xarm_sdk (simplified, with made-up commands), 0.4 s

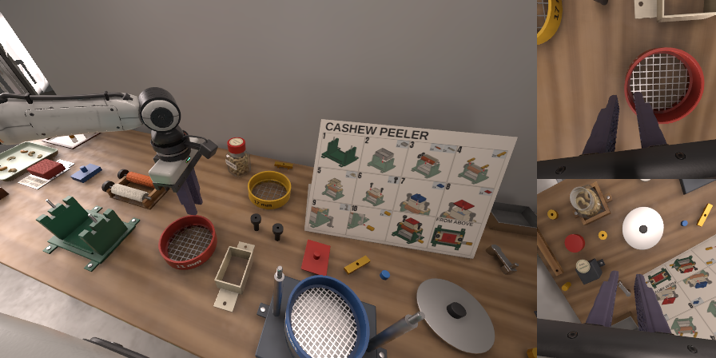R 430 -380 304, 0 0 -100, 55 83 0, 25. L 432 312 91, 0 0 -100, -99 -13 0, 24. Base. Head 17 43. Camera 149 25 515, 70 22 -68, 30 -96 0
right.set_servo_cartesian([429.7, -380.1, 303.5, 179.9, -0.1, 146.5])
right.set_gripper_position(163)
left.set_servo_cartesian([431.7, 312.2, 90.9, -179.8, 0.2, -82.6])
left.set_gripper_position(157)
base.move(0.0, 0.0, 0.0)
head.move(17.2, 43.1)

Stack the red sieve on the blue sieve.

right.set_servo_cartesian([429.8, -379.8, 303.1, 180.0, 0.1, 146.4])
left.set_servo_cartesian([431.4, 313.0, 72.0, -179.8, 0.2, -82.6])
base.move(-0.2, 0.0, 0.0)
